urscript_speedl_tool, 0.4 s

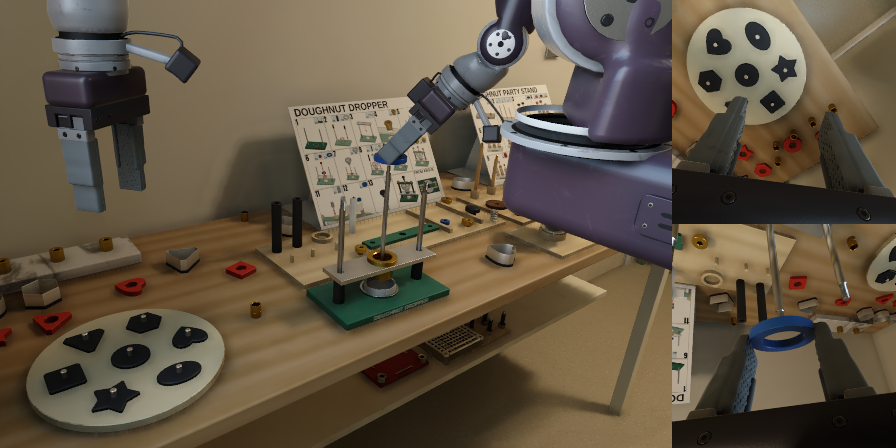R 101 205 815, -60 76 25, -38 0 -93, 49. L -232 183 521, -1 100 0, -23 0 -97, 61. Base. Camera 480, 1 38 92, 100 -3 0

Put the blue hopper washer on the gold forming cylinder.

speedl(in_tool([0.032, 0.000, 0.036, 0.00, 0.00, 0.00]), a=5) # right
rq_move(132) # right
speedl(in_tool([0.000, 0.000, 0.000, 0.00, 0.00, 0.00]), a=5) # left
rq_move(90) # left
set_base([0.000, 0.000, 0.000])
